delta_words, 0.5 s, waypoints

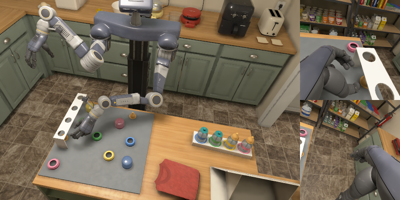R -514 709 905, 0 100 0, -57 0 -82, 96, tips 15 -12 123, 21 106 124, 4 106 125, -13 107 122, -28 104 102. L -361 1024 688, -74 67 0, 0 0 100, 40, tips 15 -19 125, 24 -74 126, 6 -74 126, -10 -40 66, -21 -39 60. Base. Camera 1113, 5 73 68, 100 -7 0

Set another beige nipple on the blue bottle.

R right 0 tipaway 0 L left 47 down 40 near 1 open 1t500500500i500500500r500500500l500500500 B500500500
